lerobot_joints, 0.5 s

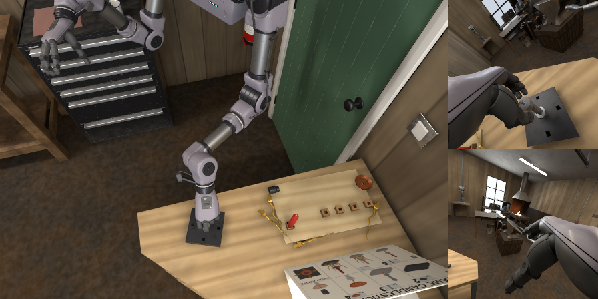R joints 16 5 135 38 -89 11, 503 -147 487, 22 52 -83, 88 25 40, 96, tips 15 -12 123, 26 105 124, 5 106 125, -16 106 122, -40 102 103. L joints 3 7 83 -23 -63 57, 475 392 125, 0 -1 -100, -65 -76 1, 37, tips 15 -21 124, 23 -73 125, 5 -73 125, -11 -40 66, -27 -38 60. Torso joints 710. Base. Camera 633 677 1100, -35 -38 -85, -72 70 -1
{"right_j1.pos": 16.2, "right_j2.pos": 4.6, "right_j3.pos": 134.7, "right_j4.pos": 37.9, "right_j5.pos": -89.3, "right_j6.pos": 11.0, "right_grip.pos": 100, "right_thumb_x.pos": 15.0, "right_thumb_y.pos": -12.1, "right_thumb_z.pos": 123.1, "right_index_x.pos": 25.9, "right_index_y.pos": 105.4, "right_index_z.pos": 124.4, "right_middle_x.pos": 5.0, "right_middle_y.pos": 106.3, "right_middle_z.pos": 125.3, "right_ring_x.pos": -16.1, "right_ring_y.pos": 106.2, "right_ring_z.pos": 121.7, "right_little_x.pos": -39.7, "right_little_y.pos": 102.0, "right_little_z.pos": 103.2, "left_j1.pos": 3.1, "left_j2.pos": 6.7, "left_j3.pos": 82.6, "left_j4.pos": -23.1, "left_j5.pos": -62.9, "left_j6.pos": 57.2, "left_grip.pos": 39, "left_thumb_x.pos": 14.8, "left_thumb_y.pos": -20.9, "left_thumb_z.pos": 124.4, "left_index_x.pos": 22.8, "left_index_y.pos": -73.3, "left_index_z.pos": 125.3, "left_middle_x.pos": 5.0, "left_middle_y.pos": -73.0, "left_middle_z.pos": 125.2, "left_ring_x.pos": -11.3, "left_ring_y.pos": -40.2, "left_ring_z.pos": 65.9, "left_little_x.pos": -27.1, "left_little_y.pos": -37.9, "left_little_z.pos": 59.7, "t1.pos": 709.5, "forward.pos": 0.0, "left.pos": 0.0, "turn_left.pos": 0.0}

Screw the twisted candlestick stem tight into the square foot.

{"right_j1.pos": 16.2, "right_j2.pos": 4.7, "right_j3.pos": 134.7, "right_j4.pos": 38.0, "right_j5.pos": -89.3, "right_j6.pos": 11.1, "right_grip.pos": 100, "right_thumb_x.pos": 15.0, "right_thumb_y.pos": -12.0, "right_thumb_z.pos": 123.1, "right_index_x.pos": 25.9, "right_index_y.pos": 105.4, "right_index_z.pos": 124.4, "right_middle_x.pos": 5.0, "right_middle_y.pos": 106.3, "right_middle_z.pos": 125.3, "right_ring_x.pos": -16.1, "right_ring_y.pos": 106.2, "right_ring_z.pos": 121.8, "right_little_x.pos": -39.7, "right_little_y.pos": 102.0, "right_little_z.pos": 103.2, "left_j1.pos": 21.6, "left_j2.pos": 1.7, "left_j3.pos": 57.4, "left_j4.pos": -33.2, "left_j5.pos": -92.6, "left_j6.pos": 111.7, "left_grip.pos": 39, "left_thumb_x.pos": 14.8, "left_thumb_y.pos": -20.5, "left_thumb_z.pos": 124.4, "left_index_x.pos": 22.6, "left_index_y.pos": -73.8, "left_index_z.pos": 125.0, "left_middle_x.pos": 5.0, "left_middle_y.pos": -72.2, "left_middle_z.pos": 125.2, "left_ring_x.pos": -11.3, "left_ring_y.pos": -40.2, "left_ring_z.pos": 66.2, "left_little_x.pos": -27.4, "left_little_y.pos": -37.8, "left_little_z.pos": 59.7, "t1.pos": 709.5, "forward.pos": -0.1, "left.pos": -0.1, "turn_left.pos": 0.0}
